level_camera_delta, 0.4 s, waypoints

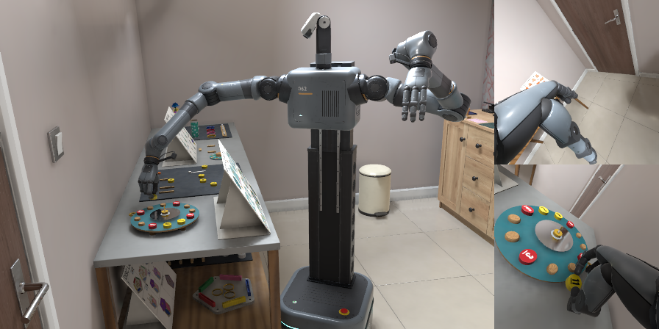R -438 676 1755, -3 100 0, -22 0 -98, 13, tips 17 25 108, 26 65 110, 6 45 64, -14 43 56. L 482 285 1338, 0 100 0, 40 0 92, 96, tips 17 13 122, 29 -106 123, 6 -107 125, -18 -107 121. Base. Camera 736, -2 30 95, 100 5 0

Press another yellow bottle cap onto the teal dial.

R473502390499540499487t504519491i499481489m500500500r500500500 L500500500 B500500500
